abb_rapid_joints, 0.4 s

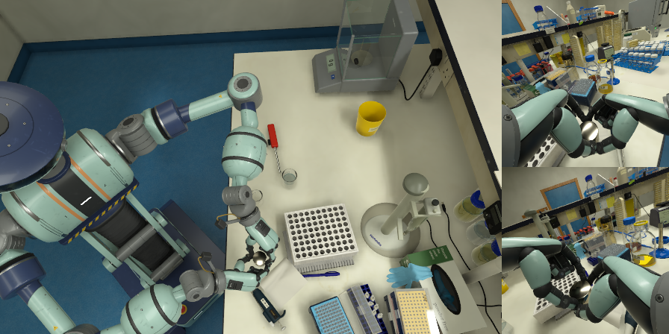R joints 71 7 -81 87 -134 37 -87, 539 244 1035, -20 77 -60, 97 25 0, 19, tips 17 24 124, 17 70 125, 6 45 62, -10 43 56. L joints 111 67 -114 124 -121 56 -91, 538 250 1060, 9 -31 -95, -97 -26 0, 24, tips 15 -19 124, 15 -73 125, 6 -45 63, -10 -43 56. Torso joints 448. Camera 760 98 2094, -39 29 -88, 70 71 -7
T_ROB_R: MoveAbsJ [71.0,7.3,-81.4,87.2,-134.1,36.9,-87.0], vmax, fine, tool0;
T_ROB_R: g_MoveTo 18.6;
T_ROB_R: Set_thumb [16.7,23.9,124.0];
T_ROB_R: Set_index [16.5,70.2,125.4];
T_ROB_R: Set_middle [6.4,44.8,62.3];
T_ROB_R: Set_ring [-10.0,43.4,55.5];
T_ROB_L: MoveAbsJ [111.4,67.0,-114.0,123.6,-121.1,55.9,-90.6], vmax, fine, tool0;
T_ROB_L: g_MoveTo 24.4;
T_ROB_L: Set_thumb [14.9,-19.3,124.0];
T_ROB_L: Set_index [14.7,-72.7,125.1];
T_ROB_L: Set_middle [6.2,-44.6,62.6];
T_ROB_L: Set_ring [-10.4,-43.0,55.6];
Set_torso [448.4];

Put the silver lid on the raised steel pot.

T_ROB_R: MoveAbsJ [71.1,7.3,-81.4,87.2,-134.0,37.0,-87.0], vmax, fine, tool0;
T_ROB_R: g_MoveTo 3.6;
T_ROB_R: Set_thumb [19.4,50.1,115.9];
T_ROB_R: Set_index [19.3,43.3,116.3];
T_ROB_R: Set_middle [6.4,44.8,62.2];
T_ROB_R: Set_ring [-10.0,43.5,55.5];
T_ROB_L: MoveAbsJ [111.2,66.9,-114.0,123.6,-121.3,55.8,-90.5], vmax, fine, tool0;
T_ROB_L: g_MoveTo 29.0;
T_ROB_L: Set_thumb [14.9,-16.1,124.0];
T_ROB_L: Set_index [14.7,-75.8,125.0];
T_ROB_L: Set_ring [-10.4,-42.6,55.9];
